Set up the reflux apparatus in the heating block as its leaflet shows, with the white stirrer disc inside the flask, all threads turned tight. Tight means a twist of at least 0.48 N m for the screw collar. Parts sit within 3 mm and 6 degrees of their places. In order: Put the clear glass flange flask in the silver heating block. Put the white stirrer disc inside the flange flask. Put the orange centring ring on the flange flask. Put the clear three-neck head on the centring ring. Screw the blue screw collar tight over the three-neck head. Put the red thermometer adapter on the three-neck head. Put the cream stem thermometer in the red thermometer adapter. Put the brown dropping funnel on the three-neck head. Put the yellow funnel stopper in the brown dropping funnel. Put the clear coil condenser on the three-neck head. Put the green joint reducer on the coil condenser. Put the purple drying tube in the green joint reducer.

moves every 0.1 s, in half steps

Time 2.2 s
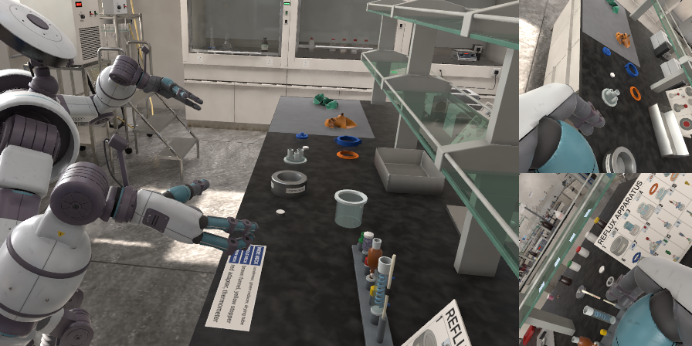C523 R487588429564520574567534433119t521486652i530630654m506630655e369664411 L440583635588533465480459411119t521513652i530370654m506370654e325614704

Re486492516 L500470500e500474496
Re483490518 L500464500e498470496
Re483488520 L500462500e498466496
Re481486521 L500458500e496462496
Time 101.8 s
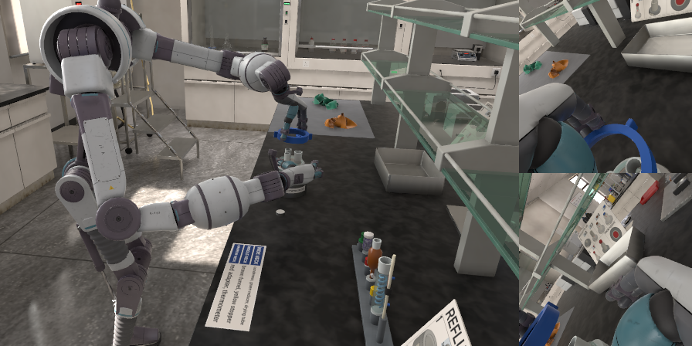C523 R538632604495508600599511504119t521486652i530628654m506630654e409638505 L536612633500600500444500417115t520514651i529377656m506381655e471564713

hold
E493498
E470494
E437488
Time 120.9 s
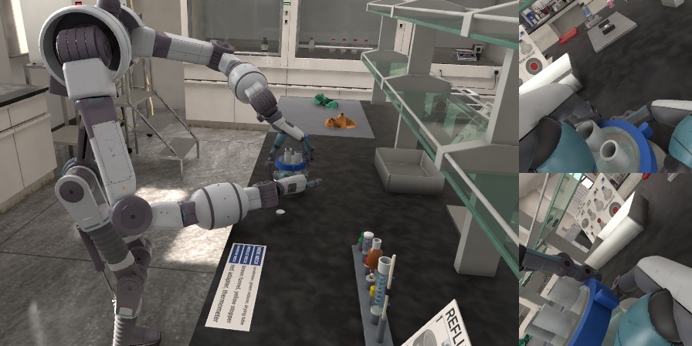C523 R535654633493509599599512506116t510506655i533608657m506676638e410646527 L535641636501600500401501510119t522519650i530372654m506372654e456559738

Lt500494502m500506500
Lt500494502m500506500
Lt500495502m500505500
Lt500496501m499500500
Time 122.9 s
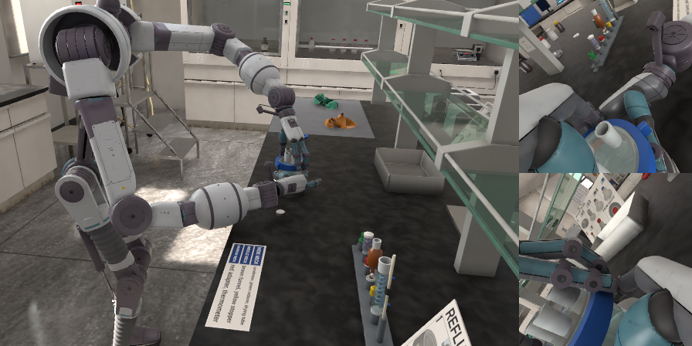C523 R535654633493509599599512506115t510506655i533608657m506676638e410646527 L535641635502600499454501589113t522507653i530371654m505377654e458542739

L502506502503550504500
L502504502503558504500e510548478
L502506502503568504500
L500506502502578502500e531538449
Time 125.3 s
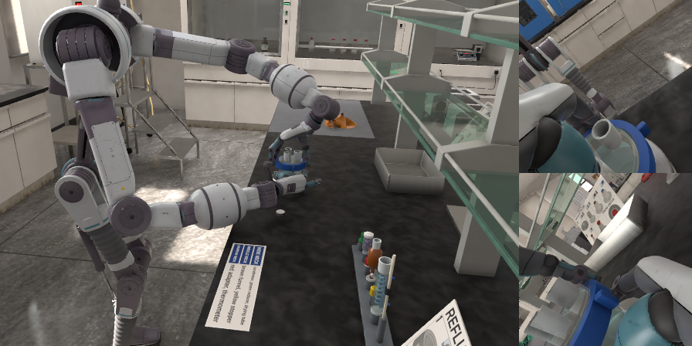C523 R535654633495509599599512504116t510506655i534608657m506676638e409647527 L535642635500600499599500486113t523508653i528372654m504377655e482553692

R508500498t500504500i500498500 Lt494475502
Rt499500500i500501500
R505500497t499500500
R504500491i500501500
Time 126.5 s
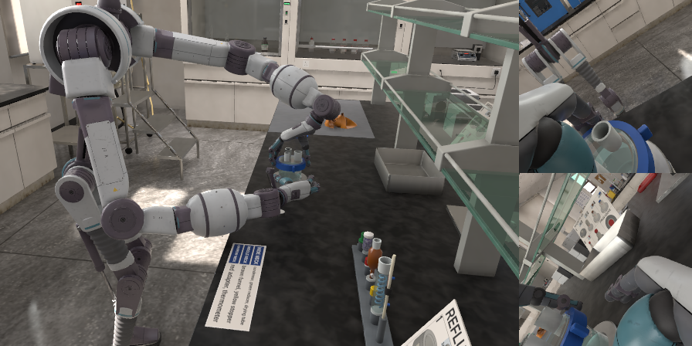C523 R536651612494509599599510505119t520489653i531628654m506638653e407644517 L535642635499600500600501496114t517508653i530372654m506377655e481554694

R504496471t502498499m500493501
R502500487t501499500
hold
hold
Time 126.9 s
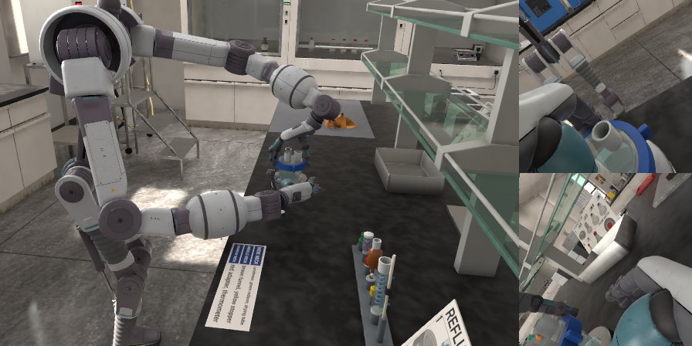C523 R537651608494509599599510505119t521487652i530628654m506631654e406643515 L535642635499600500600501496114t519509653i529372654m506377655e481554694

hold
Lt506474504m501512500
hold
hold
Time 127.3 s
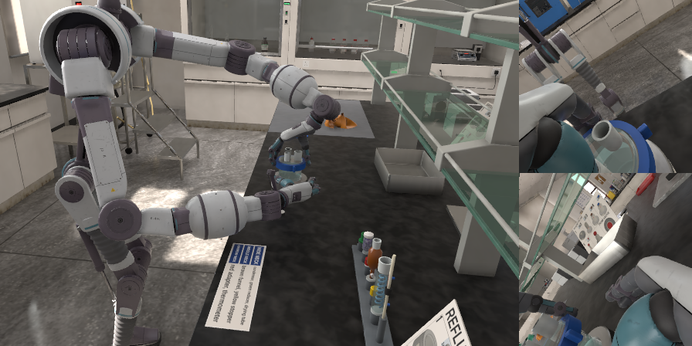C523 R537651608494509599599510505119t521486652i530628654m506631654e406643515 L535642635499600500600501496114t520509653i529372654m505377655e481554694

R502502502
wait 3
Rm499498500
Ri497502499m499482500
Ri494502499m500443481
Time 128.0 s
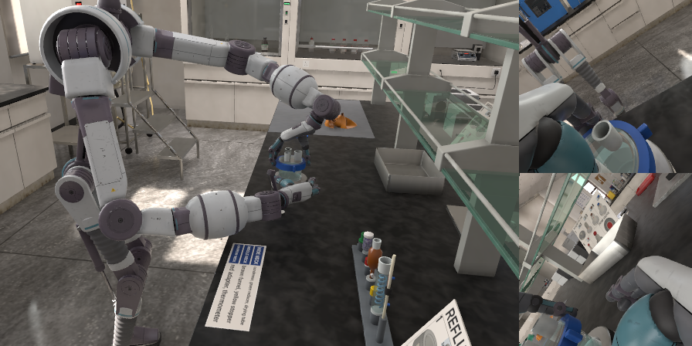C523 R537651608494509599599510505119t521487652i529628654m506625655e407643515 L535642635499600500600501496114t520509653i529372654m505377655e481554694

Ri493502499m502434457 Lt506474504i497517504
Rm503450443
Rm502480459
Ri499501499
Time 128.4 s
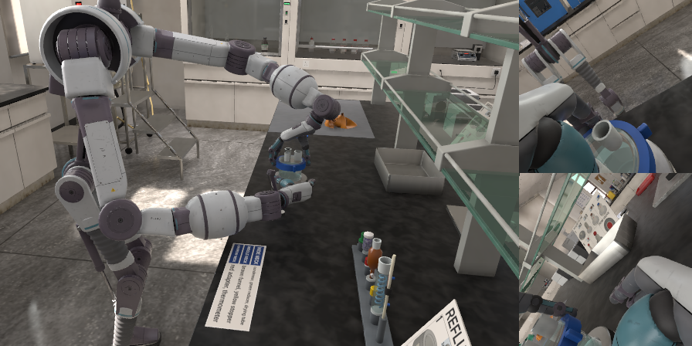C523 R537651608494509599599510505084t521486652i522628654m508555596e406643515 L535642635499600500600501496114t521509653i528372654m505378655e481554694

hold
hold
Rm500500499
R503500495500502500500t500503501i499497500 Lt502487502i499508502m501506500
R506500487498504500500t500506501i499493500 L505502505t499500500i500499500m500501500
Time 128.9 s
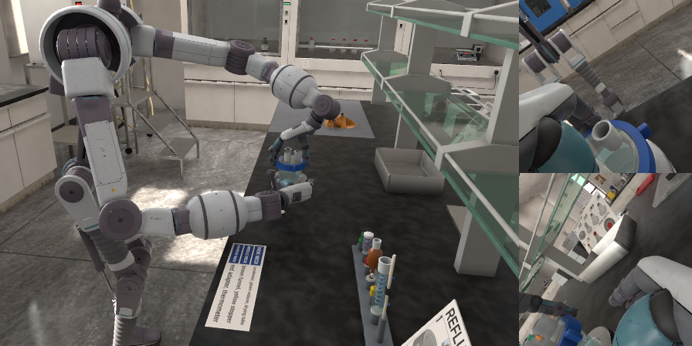C523 R537651607494509599599510505081t521487652i522622655m508555593e406643515 L535642635499600500600501496114t521509653i528371654m505377655e481554694

R510498469496510499500t500509501i500492499 Lt500501500m500499500
R514496448492516500500t500510501i500493499
R518496425488526500500t500510500i500493499 L503502504t501500500i500499500m501499500
R523496408482536500500t500511500i500491500 Lt501500500
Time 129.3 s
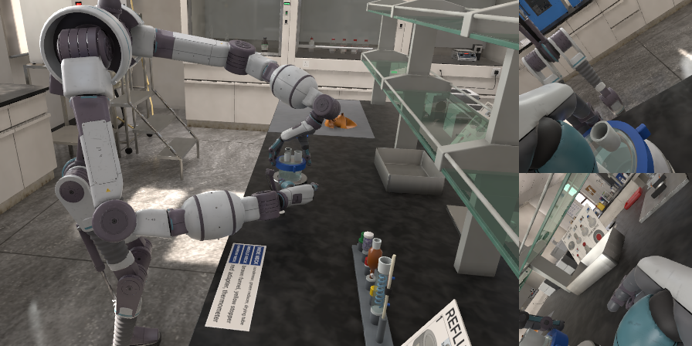C523 R540650600502513599599510497066t521497654i521613655m508555593e403641509 L535642635500600500600500497118t520511653i528370653m504375654e481554694

R524494404480542500500t500510500i500490500 L502498502t501504499i500496498m501496501
R523490412482542502500t500510500i500490500e450510506 L502490502t501508497i501492495m501490498
R519490423484540501500t500510500i500495500e443536564 L500484502t500510495i501486492m502486495
R520494427482542504500t500510500i500495500e444552609 L498474502t500511493i501489492m501487492
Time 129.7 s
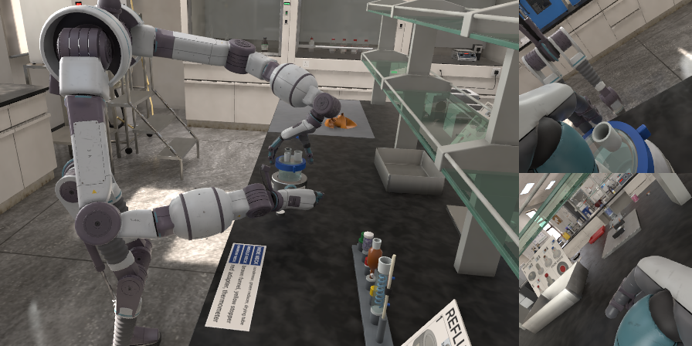C523 R546649579531527591594508466045t522512654i521600655m508555593e394642507 L535640635501600500600499497119t522518650i529361648m506365652e481552695

R522494418479548506500t500509500i500495500e453554636 L498458502t498511494i501493495m500492494
R525494409478552511500t500504500i500492500m500500499e470548649 L499440504502496500500t500506496i501498498e501464514
R526494403476556513500t500498500i500499500m501500500e491532628 L499438515504486501500i501500501e498462523
R526496403477560517500t500501500i500499500e511518596 L500444522508472500500i500502502e493468528
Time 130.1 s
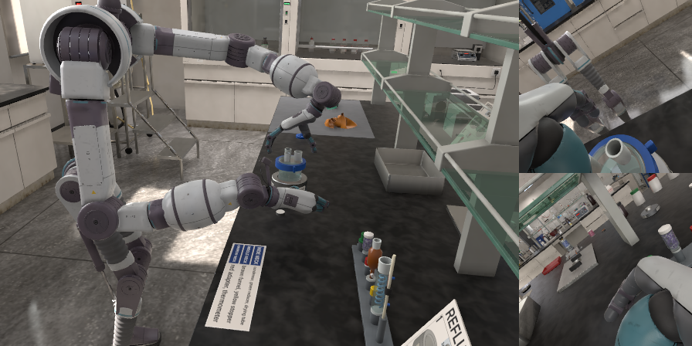C523 R551648561556541572577506436035t521519654i522594655m508555592e388651531 L535629637501600501600499501119t521527644i530355644m506357647e480546698

R528496403479562518500t500505499i500495499e527510566 L502462530513456504500e492482532
R532492404480562520500t500501500i500499500m499500500e547502542 L504468532517444503500e490486533
R533492402482562522500t500501500i500501500m499500500e565494511 L503478536518438507500e488492533
R535490399484560524500e582484484 L505480534516436507500e486492533
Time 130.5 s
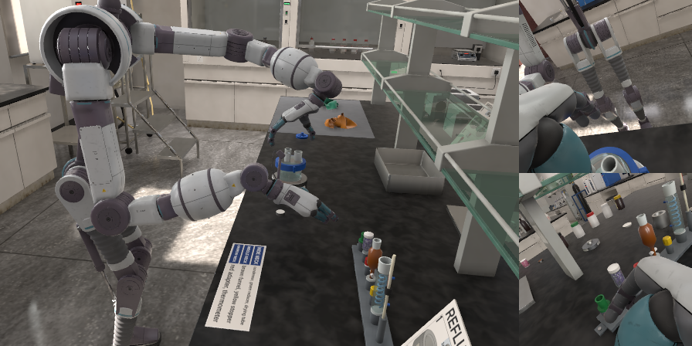C523 R558648539572557539545504411033t521520653i522593654m508555593e396651538 L535622644497599512593499536119t521527644i530357646m506357647e478543705

R537490397487560525500i500502500e598474458 L505482534516438509500e488494531
R539490390489558525500e608468468 L504484532514438511500e486496533
R539490390491556524500e613468496 L506484531513438514500e484498534
R539492397494550524500e609468515 L507486533511438514500e483500536
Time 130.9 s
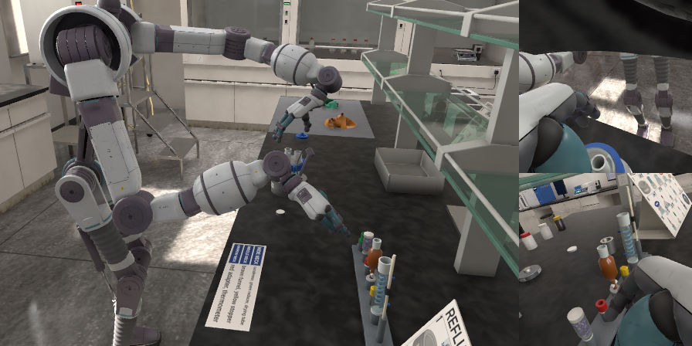C523 R564646519572569510512502401033t521521653i522595654m508554593e415646532 L535619649484597518573499568119t522527644i530357646m506357647e476541711

R533494412496540521500e594468512 L507486533511438514500e481500538
R526496427499530516500e575470506 L505486534509438516500e476500544
R517498450500518510500 L502484532505438517500e475500548
R508498470499510506500 L503484534504438518500e470502553
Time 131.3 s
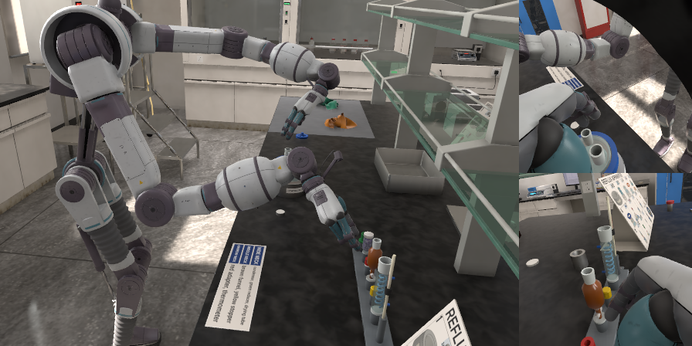C523 R570646501563577492486501401033t521521653i522595654m508554593e430640533 L536615657464592513532499595119t522527644i530357646m506357647e472541719

R504500487 L503484536502438518500e464502556
L503486536500438518500e461502561
L503488538498438519500e456502566
L502488538496438519500e449504569
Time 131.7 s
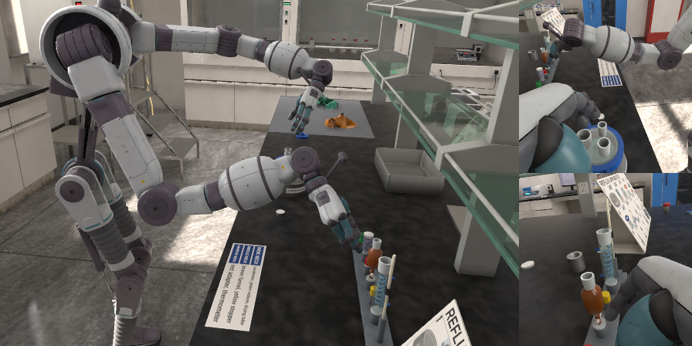C523 R570646499562578490484500401033t521521653i522595654m508554593e431640533 L536612663450586495490500599119t522527644i530357646m506357647e465541731

R500498500500502500500 L502484538493438518500e439508573
L500482539491438516500e430520577
L496488540489438516500
L496488544487438515500
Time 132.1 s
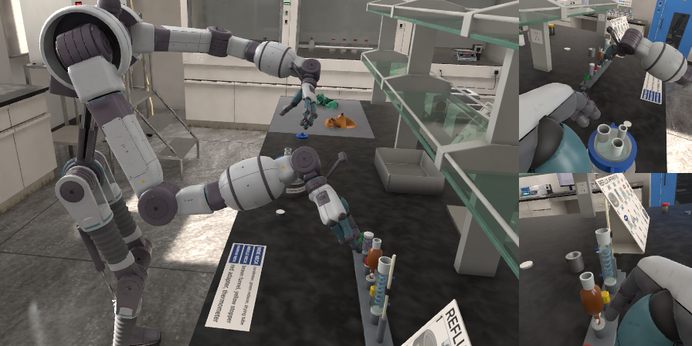C523 R570646499561578490483500401033t521521653i522595654m508554593e432640533 L536609670447578468449500586119t522527644i530357646m506357647e452544745

L498480543486438513500e407522576
L495482546486438513500
L492486544484442511500
L494482542485450507500
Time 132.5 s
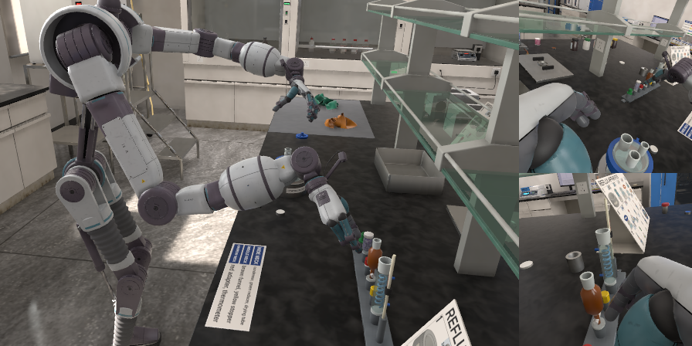C523 R570646499562578490483500401033t521521653i522595654m508554593e432639533 L537604678459570441418500557119t522527644i530357646m506357647e434547760

L496488531489464504500
L498492519492478502500
L499498506496490501500
L500500502
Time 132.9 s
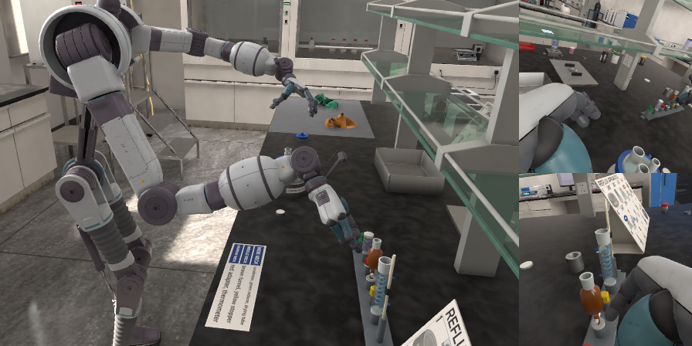C523 R570645499562578490483500401033t521521653i522595654m508554593e432639533 L536602682469565430409501541119t522527644i530357646m506357647e425547765

hold
hold
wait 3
L498500498
hold
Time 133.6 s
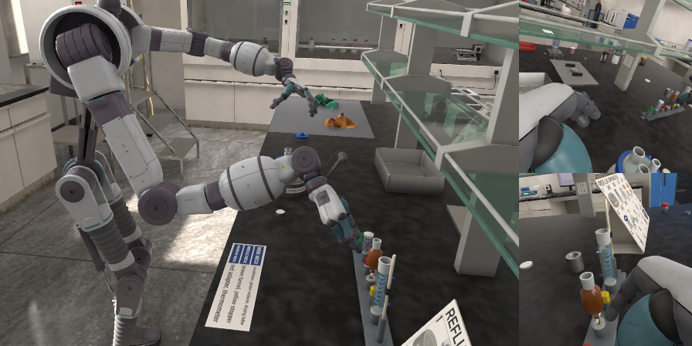C523 R570646499562578490483500401033t521521653i522595654m508554593e432639533 L536602682469565430409501541119t522527644i530357646m506357647e425547765

hold
hold
R504508497t500503500i500498500
R509518494t500505500i500496500
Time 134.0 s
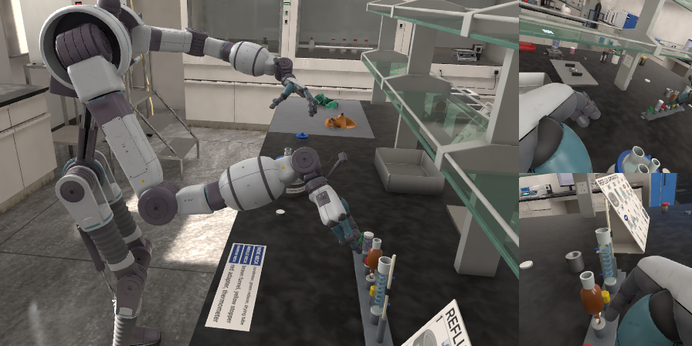C523 R571647499562578490483500401032t521522653i522594654m508554593e432639533 L536602682469565430409501541119t522527644i530357646m506357647e425547765

R518536490t500505500i500496500
R528546488t500505500i500496500
R532554487t500504500i500496500
R533548491t500504500i500496500
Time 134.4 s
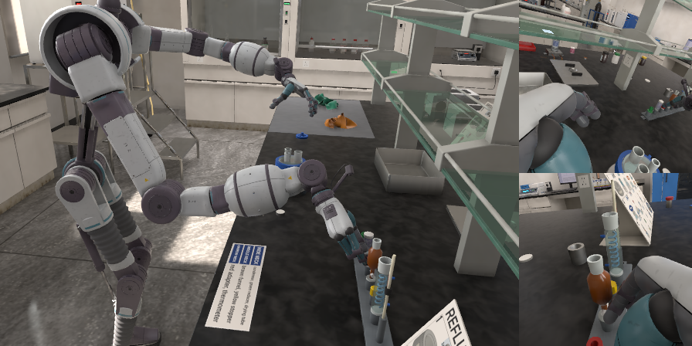C523 R576656496561578490483500401024t522528653i522590654m508554593e434638534 L536602682469565431409501541119t522527644i530357646m506357647e425547765

R526536495t500504500i500496500
R518522496t500504500i501496500 L500498500
R508512498t500504500i501496500
Rt499505500i500496500
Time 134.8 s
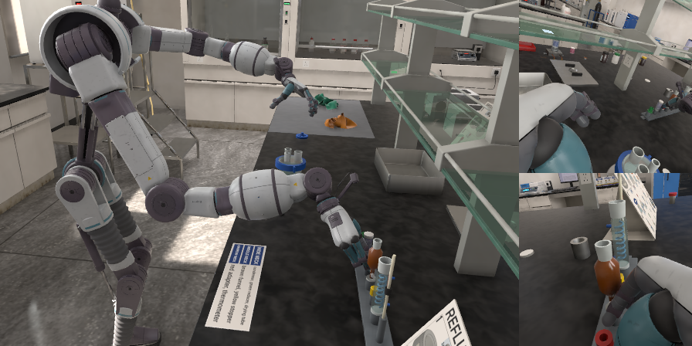C523 R580660496562578490483500401017t522533653i523585655m508554593e437637534 L536602682469565431409501541119t522527644i530357646m506357647e425547765

Rt500505500i500496500
Rt500505500i500496500
Rt500500499i500496500
Ri500496500
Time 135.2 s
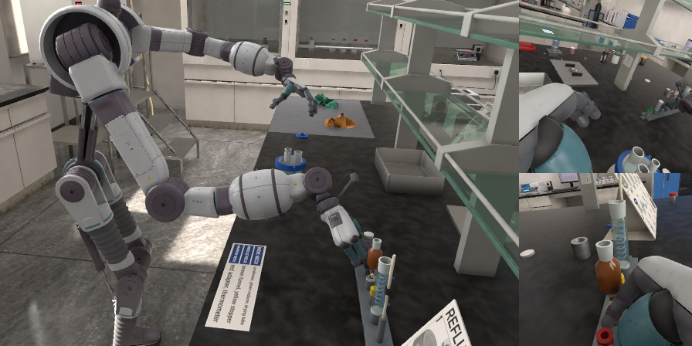C523 R580660496562578490483500401011t522536653i523580655m508554593e437637534 L536602682469565430409501541119t522527644i530357646m506357647e425547765

Rt500499500i501496500
Rt500499500i501496500
Rt500499500i500496500
Ri500496500
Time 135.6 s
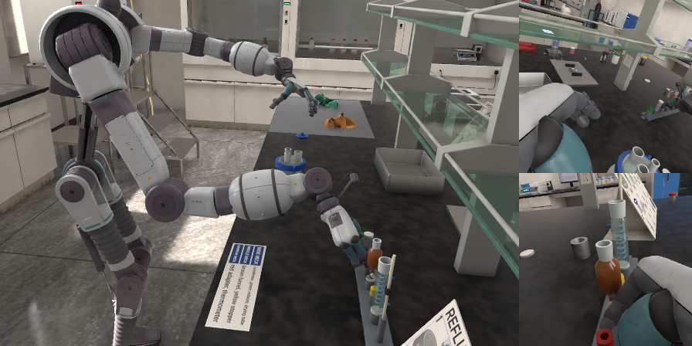C523 R580660496562578490483500401010t521534653i524575655m508554593e437637534 L536602682469565431409501541119t522527644i530357646m506357647e425547765

Ri500496500
Ri501496500
Ri501495500
Rt500503500i500499500
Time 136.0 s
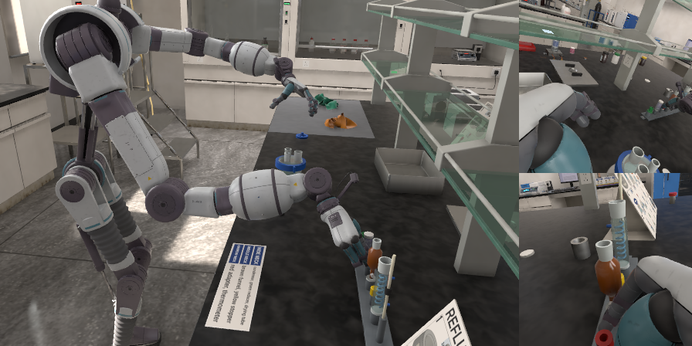C523 R580660496562578490483500401010t521533653i524572655m508554593e437637534 L536602682469565431409501541119t522527644i530357646m506357647e425547765

Rt501507499i501496498m500500497
Rm500499496
Rt501508499i501494498
Rm501500496
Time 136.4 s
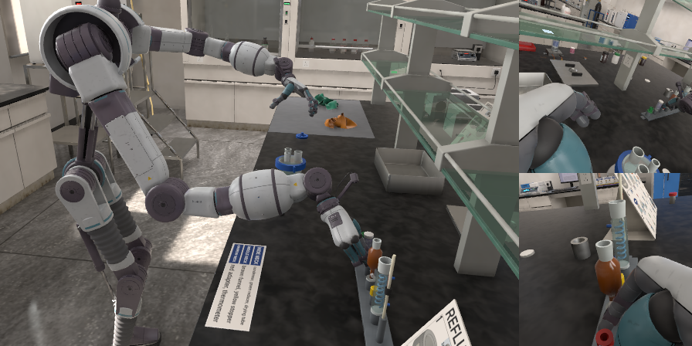C523 R580660496562578490483500401007t522536653i525572655m508554589e437637534 L536602682469565431409501541119t522527644i530357646m506357647e425547765

Ri500493499m501500496
Ri501493498m500500496 Lt500499501i500503502m500502501
R500490500i501492498m500500496 Lt500495503i500507504m500505504
R500478500m500500496 Lt500492505i500510506m500508506
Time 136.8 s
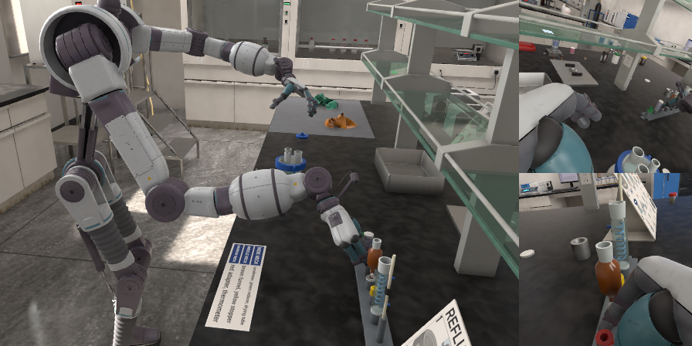C523 R580659496562578490483500401007t522535653i524572655m509554583e437637534 L536602682469565431409501541119t521524646i530362649m506360649e425547765

R498458502t501508498m500500496e505496493 Lt500489506i500506503m500510506
R494444511500498500500m500501497e503498493 Lt500492505i500505503m500506503
R478446535500492500500m500501498e484510499 Lt500496502i500504502m500505502
R462458565500484500500t500509498i501491497m500501498e463522507 Lt500498501i500501501
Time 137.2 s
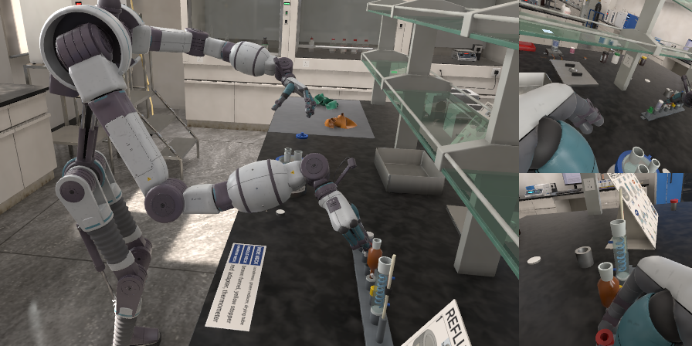C523 R578650499562578491485500401007t522536653i524572655m509555580e436637534 L536602682469565431409501541119t521516651i530367652m506368654e425547765

R445470591500478500500t501510498i502490497e441532510 Lt500495501i500504501m500504501
R439470604500472500500t501511497i502489496e434534507 Lt500498501i500502501m500501500
R434472609500468502500e429532504
R434472609500464502500e431528501 Lm500499500
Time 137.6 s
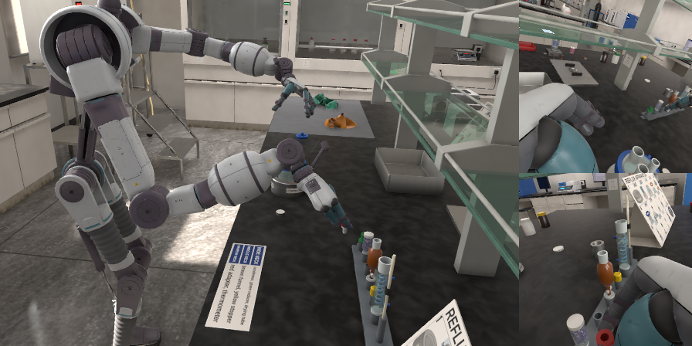C523 R566644518563578501503499400007t521536653i525571655m509555579e424643535 L536602682469565430409501541119t521514652i530370653m506370654e425547765

R436470611502462500500i501490497e434522497
R439472612502458500500e439518492
R441472614502456502500e449514488
R445470615500456502500e458508486
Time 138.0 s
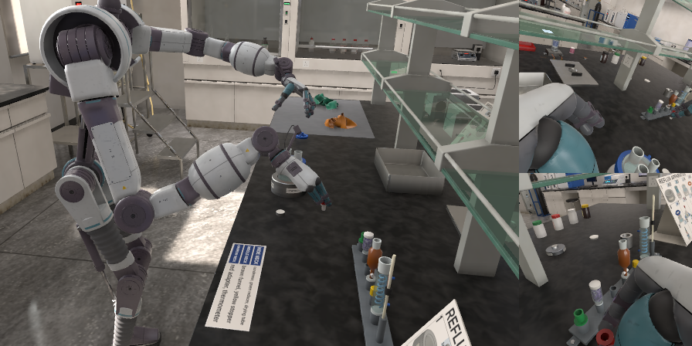C523 R552636544559578520533500406007t521536653i524572655m509555579e412647534 L536602682469565430409501541119t521514652i530370654m506370654e425547765

R450470616502456502500e469504486
R454472615502456502500e479502486
R459474614502456502500e489502488
R463472613502456500500e498500492
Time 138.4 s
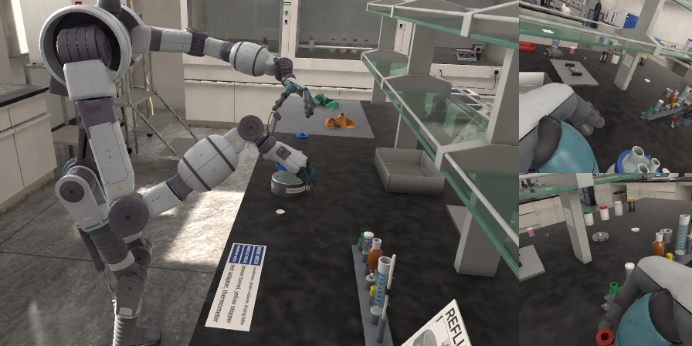C523 R544631565552578534555500417007t521536653i524572655m509555579e407648532 L536602682469565431409501541119t521514652i530370654m506370654e425547765

R470470614502458500500e509498496
R472472614502460502500e519496502
R474472617502460502500e526494509
R479472618502460502500e531494514
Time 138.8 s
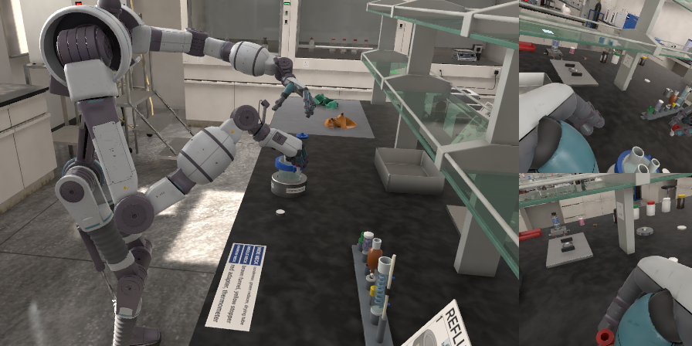C523 R538625588540578547576500435007t521536653i524572655m509555579e411647533 L536602682469565431409501541119t521514652i530370654m506370654e425547765

R481472618502464500500e537492521
R481472618500466502500
R480472616500468502500e545490530
R482472614502472500500e558480505
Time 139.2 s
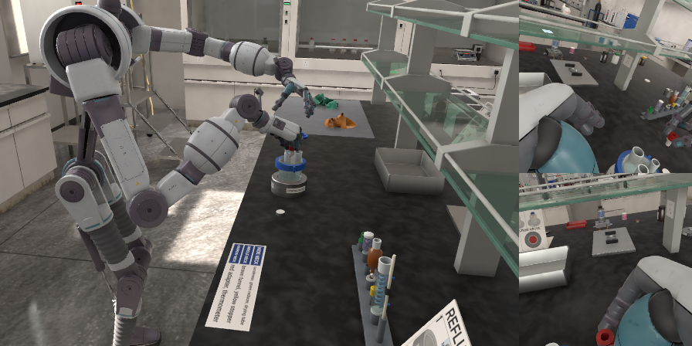C523 R533619614527579556590500456007t521536653i524572655m509555579e419646538 L536602682469565431409501541119t521514652i530370654m506370654e425547765

R485482599502478500500e553480498
R489494578502482502500e536488509
R493506548502488502500e511498514
R494514524e497502505
